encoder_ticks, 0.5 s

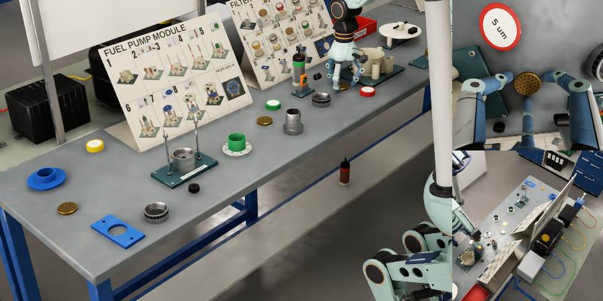R joints 2 11 110 1 47 -56, 423 -16 15, 1 0 -100, 60 80 1, 59, tips 0 -37 147, 33 19 147, -32 18 147. Torso joints 144. Base. Camera -807 1446 910, 67 -53 -51, -64 -76 -5
2074,2171,3302,2060,2582,1408,59,0,-37,147,33,19,147,-32,18,147,144,0,0,2048

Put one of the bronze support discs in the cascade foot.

2074,2172,3303,2059,2579,1409,19,0,-5,134,-4,-3,128,5,-3,128,144,0,0,2048
